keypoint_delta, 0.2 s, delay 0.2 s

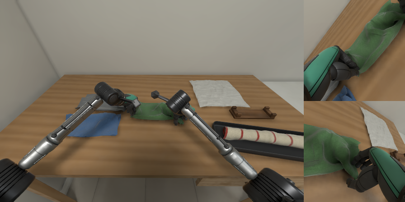R 130 458 392, -1 100 -1, 56 2 83, 38, tips 14 20 124, 21 73 125, 4 73 125, -13 73 122, -28 75 109. L -95 440 419, 0 100 1, -40 1 -91, 0, tips 13 -42 125, 19 -52 126, 4 -49 126, -13 -47 122, -28 -49 109. Base. Head 0 35. Camera 1337, 0 65 76, 100 0 0

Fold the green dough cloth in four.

R500504501503500503498499496t499500500i499499501m500500500r500500500l500500500 L500500500498500496502500504t505472488i500517493m501508496r500500500l500500500 B500500500 E500500
